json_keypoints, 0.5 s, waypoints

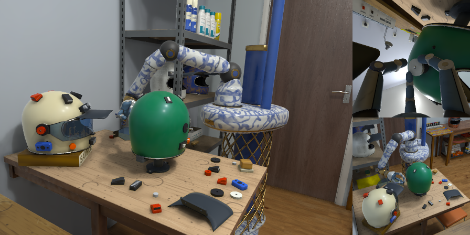R 590 -94 195, 48 86 -19, -85 50 16, 32, tips 0 -18 143, 25 10 146, -25 10 146. Base. Camera 1078 852 429, -61 -77 -21, -79 61 5
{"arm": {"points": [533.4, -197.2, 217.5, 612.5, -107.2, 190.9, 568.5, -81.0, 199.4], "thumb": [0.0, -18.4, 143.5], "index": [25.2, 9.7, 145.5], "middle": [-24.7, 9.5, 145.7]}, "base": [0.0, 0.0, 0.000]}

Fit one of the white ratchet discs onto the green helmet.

{"arm": {"points": [525.6, -179.4, 217.3, 599.1, -86.2, 191.6, 567.6, -67.2, 197.4], "thumb": [0.0, -18.1, 142.7], "index": [13.7, 7.6, 141.8], "middle": [-13.0, 7.5, 141.8]}, "base": [0.0, 0.2, 0.000]}
